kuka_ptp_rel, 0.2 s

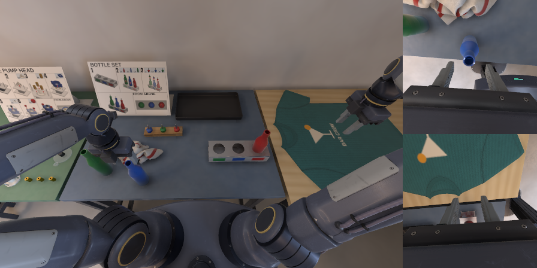R joints 33 18 -2 74 -16 77 -123, 402 -529 272, 0 0 -100, -100 0 0, 42. L joints -26 -8 -25 128 -27 63 15, 286 269 222, 0 1 -100, 1 -100 -1, 60. Torso joints 570. Base. Head 0 55. Camera 44 -1 733, 57 0 -82, 0 -100 0

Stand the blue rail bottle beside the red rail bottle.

L: PTP_REL {A1 1.70, A2 4.10, A3 -2.18, A4 2.38, A5 -0.32, A6 -7.26, A7 -1.21}
